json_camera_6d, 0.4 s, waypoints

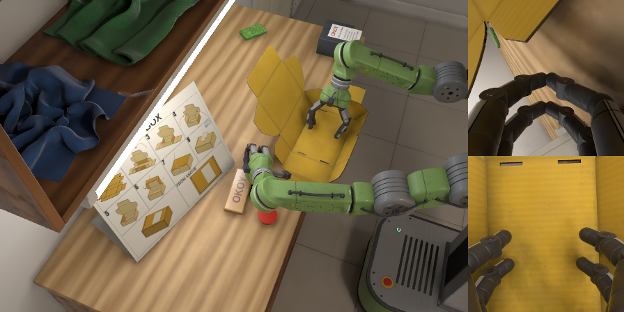R 297 -91 1449, -19 83 53, -89 -36 26, 72, tips 18 -44 146, 18 44 147, -18 43 146, -18 -46 146. L 60 -9 1370, -12 -43 89, -24 89 40, 0, tips 19 5 146, 18 -5 146, -18 -5 147, -18 5 147. Base. Camera 1999, 0 -59 -81
{"right": {"position": [0.297, -0.091, 1.449], "rotation": [-0.406, 0.425, -0.809, -0.895, -0.364, 0.258], "gripper": 0.072, "thumb": [0.018, -0.044, 0.146], "index": [0.018, 0.044, 0.147], "middle": [-0.018, 0.043, 0.146], "ring": [-0.018, -0.046, 0.146]}, "left": {"position": [0.060, -0.009, 1.370], "rotation": [0.964, 0.166, 0.209, -0.238, 0.886, 0.397], "gripper": 0.000, "thumb": [0.019, 0.005, 0.146], "index": [0.018, -0.005, 0.146], "middle": [-0.018, -0.005, 0.147], "ring": [-0.018, 0.005, 0.147]}, "base": [0.000, 0.000, 0.000]}

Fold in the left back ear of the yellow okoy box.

{"right": {"position": [0.299, -0.080, 1.463], "rotation": [-0.406, 0.418, -0.812, -0.893, -0.369, 0.257], "gripper": 0.072, "thumb": [0.018, -0.045, 0.146], "index": [0.018, 0.044, 0.147], "middle": [-0.018, 0.046, 0.147], "ring": [-0.018, -0.038, 0.147]}, "left": {"position": [0.113, -0.003, 1.383], "rotation": [0.972, 0.197, 0.127, -0.232, 0.887, 0.399], "gripper": 0.000, "thumb": [0.019, 0.004, 0.145], "index": [0.018, -0.001, 0.144], "middle": [-0.018, 0.000, 0.145], "ring": [-0.018, 0.000, 0.145]}, "base": [0.000, 0.000, -0.001]}
